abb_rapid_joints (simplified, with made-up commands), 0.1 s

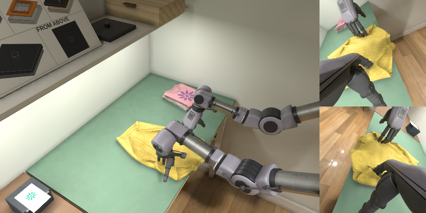R joints 47 -10 53 10 -92 -64, 622 -143 38, -10 -30 -95, 30 90 -31, 96, tips 15 -12 123, 26 106 124, 5 109 125, -16 106 122, -39 100 104. L joints 47 -10 54 10 -93 -64, 622 143 38, -10 29 -95, -30 90 31, 96, tips 15 12 122, 26 -106 124, 5 -109 125, -16 -107 122, -39 -99 105. Torso joints 494. Base. Camera 290 764 938, 41 -68 -61, -85 -52 1
T_ROB_R: MoveAbsJ [47.0,-10.2,53.1,10.1,-92.5,-63.6], v10, fine, tool0;
T_ROB_R: g_MoveTo 96.0;
T_ROB_R: Set_thumb [15.5,-12.3,123.0];
T_ROB_R: Set_index [25.9,105.6,124.4];
T_ROB_R: Set_middle [5.0,108.7,124.8];
T_ROB_R: Set_ring [-16.1,106.3,121.6];
T_ROB_R: Set_little [-39.3,100.3,104.2];
T_ROB_L: MoveAbsJ [46.6,-10.1,53.8,10.3,-92.7,-63.8], v10, fine, tool0;
T_ROB_L: g_MoveTo 96.0;
T_ROB_L: Set_thumb [15.3,12.4,122.4];
T_ROB_L: Set_index [25.9,-105.6,124.4];
T_ROB_L: Set_middle [5.0,-108.8,125.2];
T_ROB_L: Set_ring [-16.2,-107.3,121.6];
T_ROB_L: Set_little [-39.0,-98.9,104.8];
Set_torso [494.3];
Set_base [0.0,0.0,0.0];

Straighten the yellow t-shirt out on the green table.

T_ROB_R: MoveAbsJ [47.7,-9.3,52.1,9.6,-93.4,-65.1], v80, fine, tool0;
T_ROB_R: Set_thumb [15.6,-12.6,123.2];
T_ROB_R: Set_index [25.9,105.4,124.4];
T_ROB_R: Set_middle [5.0,106.2,125.2];
T_ROB_R: Set_ring [-16.1,105.5,121.6];
T_ROB_R: Set_little [-40.0,102.2,103.0];
T_ROB_L: MoveAbsJ [47.2,-9.1,52.9,9.5,-93.3,-64.9], v100, fine, tool0;
T_ROB_L: Set_thumb [15.4,12.8,123.7];
T_ROB_L: Set_index [26.1,-105.4,124.5];
T_ROB_L: Set_middle [5.0,-104.8,125.2];
T_ROB_L: Set_ring [-16.3,-106.7,121.8];
T_ROB_L: Set_little [-39.9,-101.6,103.4];
